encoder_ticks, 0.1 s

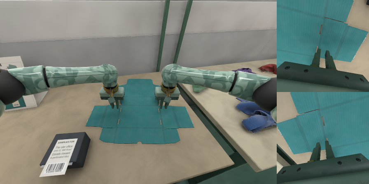R joints 101 28 -98 84 119 -97 87, 567 -139 854, 0 0 -100, 2 100 0, 16. L joints 106 25 -105 84 121 -91 84, 568 129 853, 1 1 -100, 2 100 1, 16. Torso joints 240. Base. Head 0 41. Camera 194 0 1282, 76 0 -66, 0 -100 0
3195,2364,933,3009,3401,941,3043,16,3248,2335,851,3004,3419,1007,3009,16,240,0,0,2048,2049,2513

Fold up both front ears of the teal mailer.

3199,2453,917,3156,3381,954,3095,9,3261,2424,832,3154,3389,1024,3063,10,240,0,0,2048,2047,2514
